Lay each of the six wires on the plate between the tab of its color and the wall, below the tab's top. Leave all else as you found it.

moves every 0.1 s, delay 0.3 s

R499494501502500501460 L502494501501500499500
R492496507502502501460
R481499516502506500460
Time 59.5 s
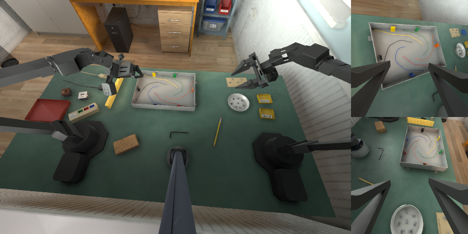C564 R570615352430572505497491600066 L460619361544583534586472457066

R465505526500511500500
R451510534500514499500
R442516538499516499460
R437520540499517498466
R435522542499518498500
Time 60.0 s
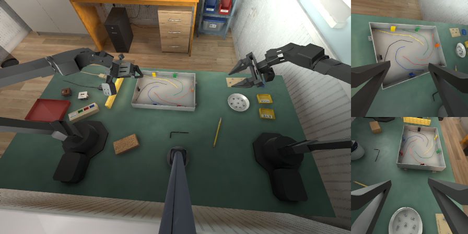C564 R564617357432572510505492600054 L459619361544583534586472457066

R436522543500518498500
R437521543500518499500
R437520543500518499500
R439519542500517498500
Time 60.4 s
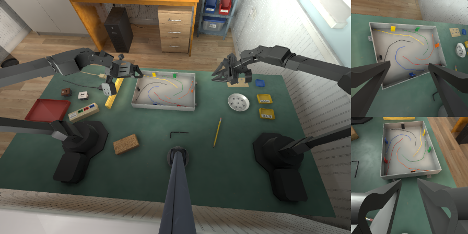C564 R545626369437575519526497597018 L459619361544583534586472457066

R441519540500516498500
R449518535500514498500
R458517529501512498500
R470512520501509499500
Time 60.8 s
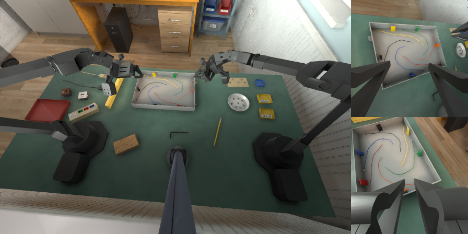C564 R526636381445578529546500589016 L459619361544583534586472457066

R482505513502505500500
R490498508
hold
hold
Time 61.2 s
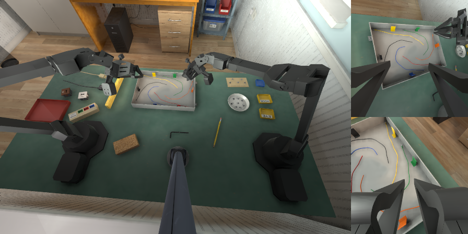C564 R513644389452580534559501581016 L460619361544583534586472457066

hold
R496492504
R497501504502499502500
R497512504501498502500
R497522504501497502500
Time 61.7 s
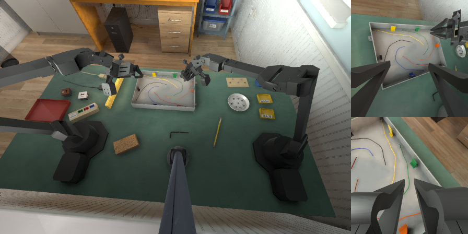C564 R512646390452581535559500581016 L460619361544583534586472457066

R497528504500497502500
R498525504
R499518503
R499509503
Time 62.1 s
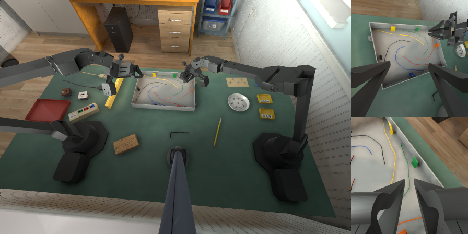C564 R512651390451580534556500583016 L460619361544583534586472457066

hold
hold
hold
hold
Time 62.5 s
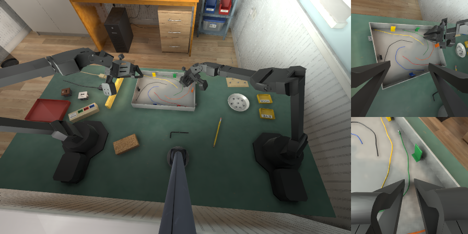C564 R511658391450580533555500583016 L460619361544583534586472457066

R500498502501500501490
hold
hold
hold
R501495505
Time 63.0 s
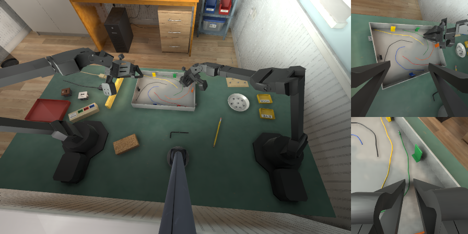C564 R511658390449580533555501584005 L460619361544583534586472457066

R500488506502501501500
R499478507503501502500
R498465508504501503500
R497459508
R497458508505500504497
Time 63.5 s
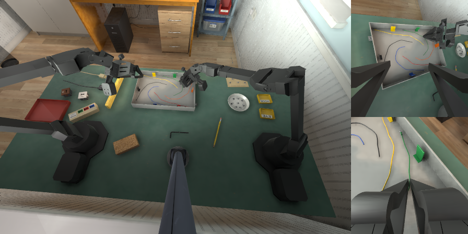C564 R511658390449580533555501583002 L460619361544583534586472457066

R496460507
R496466506505500505506
hold
hold
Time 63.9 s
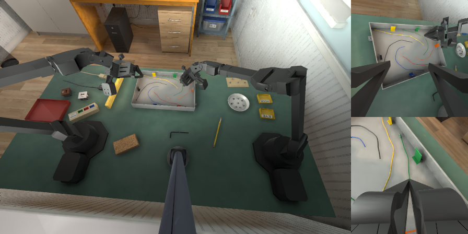C564 R511655390450580533555500583000 L460619361544583534586472457066

hold
hold
R500489503502501502514
R502504501501501501500
R503511500500501500500
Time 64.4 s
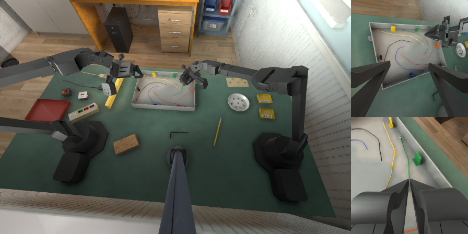C564 R511654391449580533555500583002 L460619361544583534586472457066

R502512500
R501507500
R500501501501500501500
hold
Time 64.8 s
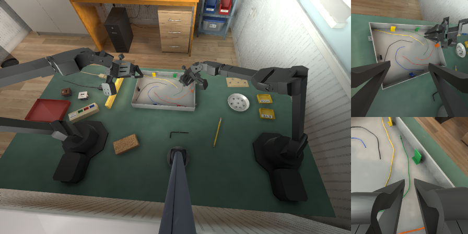C564 R511657390450580533556500583016 L460619361544583534586472457066

hold
hold
R500501500500500500489
hold
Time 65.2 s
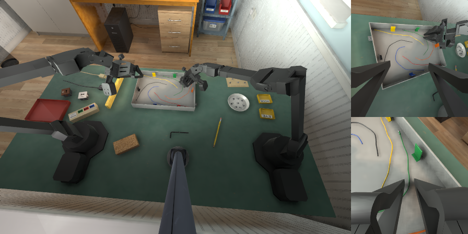C564 R511658390449579534556500583016 L460619361544583534586472457066

hold
hold
R504497505501501501500
R504489505502501502500
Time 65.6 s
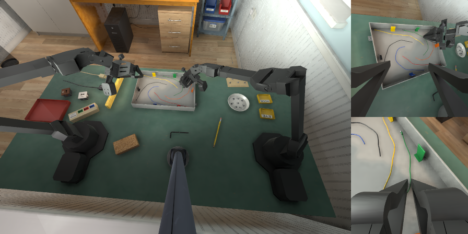C564 R510658389449579533555500584002 L460619361544583534586472457066

R503478507504501502500
R502465508504501503500
R502458509504501503500
hold
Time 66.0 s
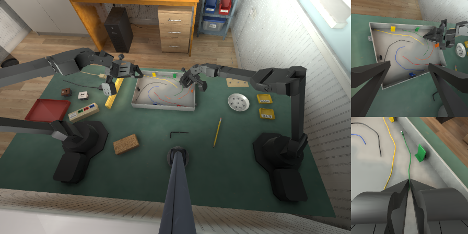C564 R510658389449579533555500584002 L460619361544583534586472457066

R499462508
hold
hold
R496467509
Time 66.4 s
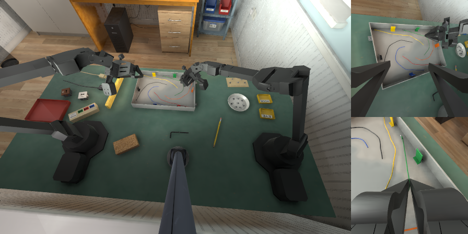C564 R511654390449579534555500583001 L460619361544583534586472457066

R494462511503501502500
R493456519502501501500
R494454527501501501500
R495461536501500501500
R499475541
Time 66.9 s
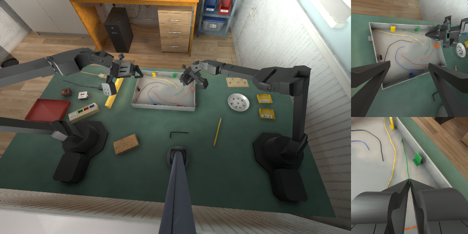C564 R510651391450579534556500583001 L460619361544583534586472457066

R502486540
R505495534502501502500
R508496521503501503500
R510493511
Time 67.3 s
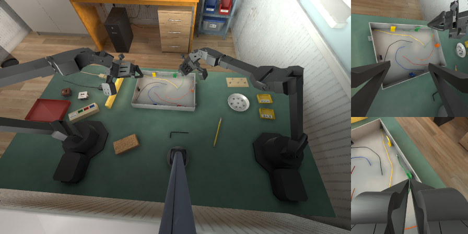C564 R509643400450580533555500583001 L460619361544583534586472457066

R509489505
R507484504503501503500
hold
hold
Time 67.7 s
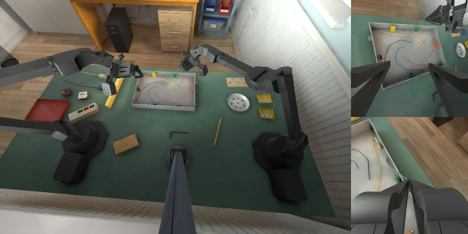C564 R511647405450580533555500583001 L460619361544583534586472457066

hold
R500472498
R500475491
R499479487
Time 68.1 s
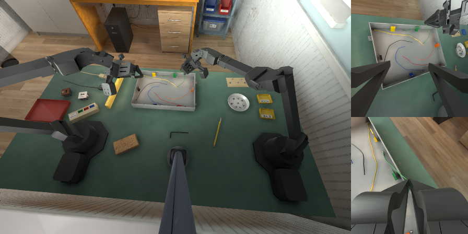C564 R512649405450580533555501583001 L460619361544583534586472457066

R499484488504500504500
R500495490503500503500
R500505492502500502500
R499507492
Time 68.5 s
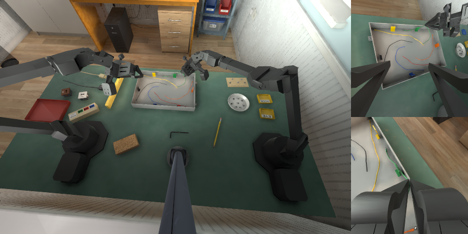C564 R513651401450580533556500583001 L460619361544583534586472457066

R497505492502500502500
R498500495
hold
R500493500
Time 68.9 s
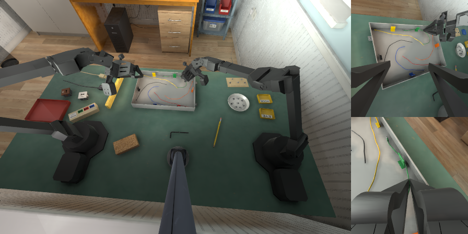C564 R513658397450580533555500583001 L460619361544583534586472457066

hold
R500493500500500500523 L502496503502500499460
L502505509504502502460
R500489501501500501500 L502517518506503506460
R500469503503499502500 L501533529509506512460
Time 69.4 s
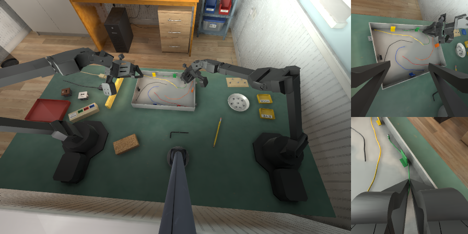C564 R513658397449579534556500583001 L460619361544583534586472457066

R503447506505499503500 L500544537511506516500
R512432505505499504500 L501549544512507517500
R522422503505499505500 L502547547512507516500
R536432493505498506500 L503540545511506512500
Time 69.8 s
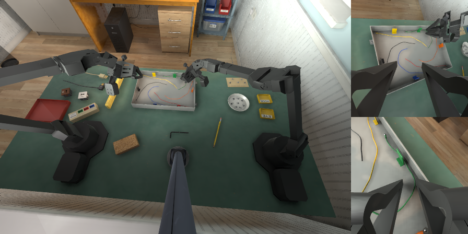C564 R514658398450580533556501583024 L460625367538584538586482452034

R546449482505497507500 L503530541509504508500
R552460474506497508500 L503520528506503504500
R555466470506497509500 L502511517
R556468467505497509500 L502503509
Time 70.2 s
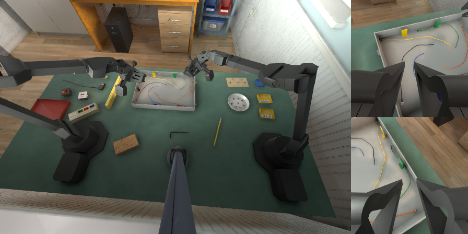C564 R521643396448579533553500585024 L460642380525586544584503446016

R556470465504497508500 L503497506502500499500
R555471466504497508500
R551472467504497508500
R543475472503498508500
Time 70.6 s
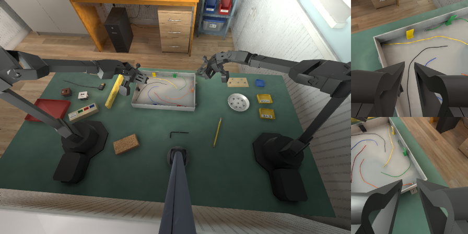C564 R539637386441574533547499588024 L460648384524586546582508444016

R533478478503499507500
R520482486
hold
hold
